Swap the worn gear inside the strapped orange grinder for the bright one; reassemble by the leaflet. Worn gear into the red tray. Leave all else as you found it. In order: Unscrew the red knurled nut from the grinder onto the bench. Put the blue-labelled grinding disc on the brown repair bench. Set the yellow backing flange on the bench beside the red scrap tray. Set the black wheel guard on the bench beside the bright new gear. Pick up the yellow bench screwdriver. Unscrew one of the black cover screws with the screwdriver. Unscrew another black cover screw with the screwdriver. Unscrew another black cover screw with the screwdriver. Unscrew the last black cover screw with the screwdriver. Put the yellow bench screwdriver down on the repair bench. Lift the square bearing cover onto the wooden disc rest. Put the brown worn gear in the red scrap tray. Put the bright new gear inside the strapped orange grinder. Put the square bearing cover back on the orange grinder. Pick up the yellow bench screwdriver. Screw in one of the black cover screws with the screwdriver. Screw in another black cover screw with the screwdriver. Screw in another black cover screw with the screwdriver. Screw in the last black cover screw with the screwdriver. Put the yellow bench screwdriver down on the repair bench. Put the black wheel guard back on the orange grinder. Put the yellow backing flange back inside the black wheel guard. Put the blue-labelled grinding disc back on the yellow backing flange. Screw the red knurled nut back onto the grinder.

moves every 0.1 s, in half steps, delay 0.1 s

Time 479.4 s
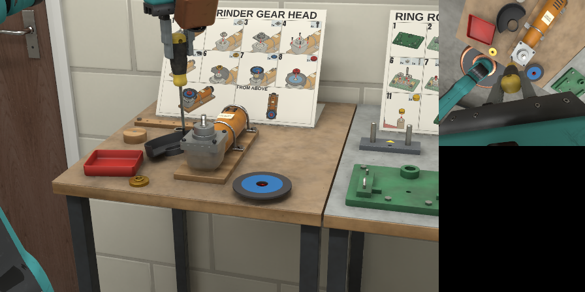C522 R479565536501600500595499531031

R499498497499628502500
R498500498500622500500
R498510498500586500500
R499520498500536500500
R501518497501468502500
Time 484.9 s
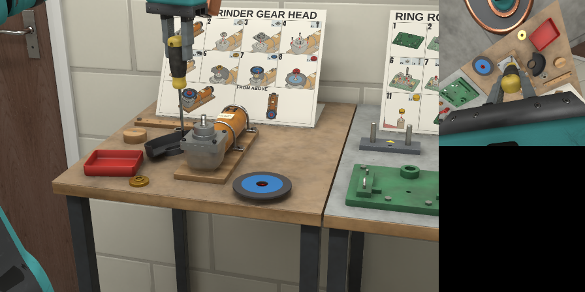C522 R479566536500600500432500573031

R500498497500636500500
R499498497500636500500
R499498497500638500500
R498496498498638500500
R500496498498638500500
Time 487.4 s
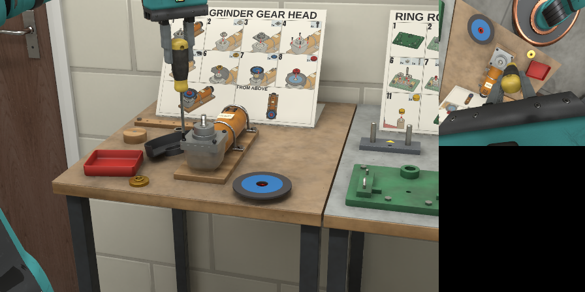C522 R479567536501600500421500439031

R498502499499360502500
R499502498500360503500
R499502498499362503500
R499502498499362502500
R500502498498368502500
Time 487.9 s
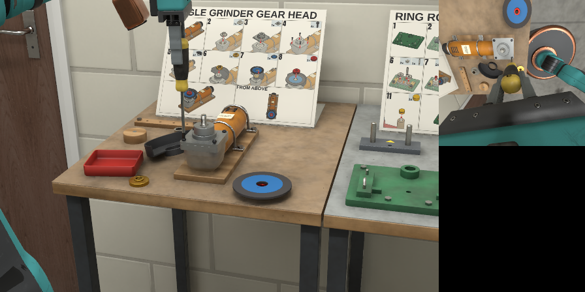C522 R479567536501600500513500401031

R500502498500406502500
hold
hold
hold
hold
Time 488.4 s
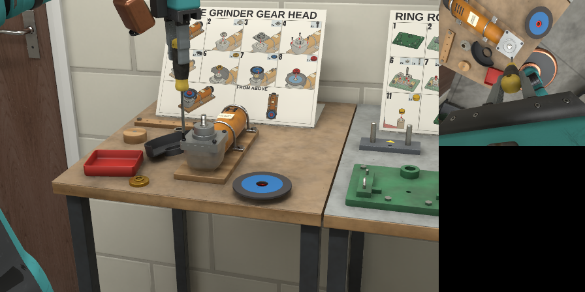C522 R479567536501600500551500414031

R498494499499514502500
R498488499499534502500
R498486499500572500500
R499490497500604500500
R499494497500626500500
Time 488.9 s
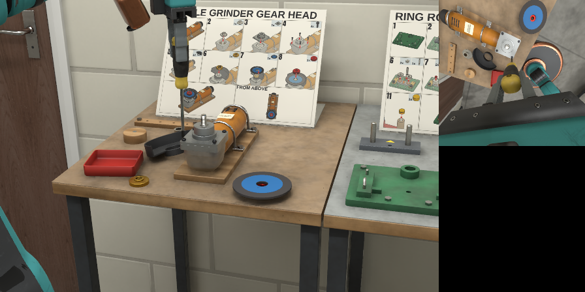C522 R479566536500600499517499401031

R500498498502634500500
R500498498502636500500
R500498498502638500500
R499496498500638500500
R500498497500638500500
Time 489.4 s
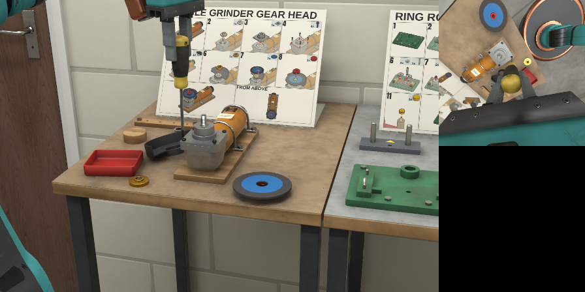C522 R479566537500600500424500435031

R500498497500636500500
R499498497501636498500
R501496498501636498500
R500498498500638500500
R500498498500638500500
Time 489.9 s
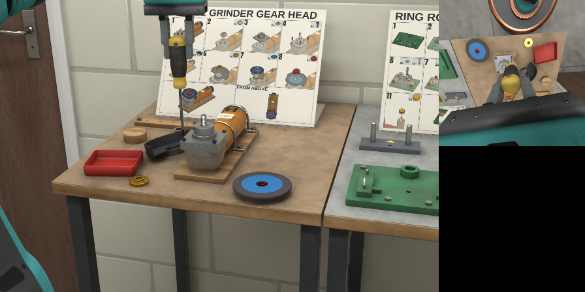C522 R479566537500600500406500533031

R499498496500638500500
R500498496499636498500
R500498497500636500500
R500498497500636500500
R501496498500638500500
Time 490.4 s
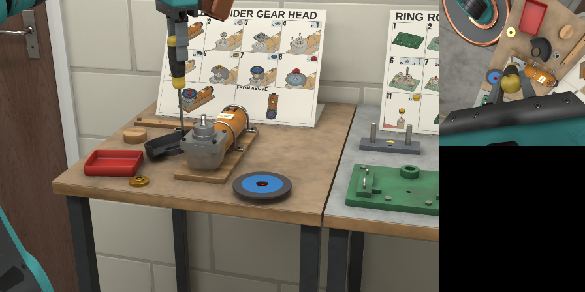C522 R479566536500600500481500598031

R501496496500638500500
R500498498500638500500
R499498496500636500500
R498500496498630501500
R499506498498590501500
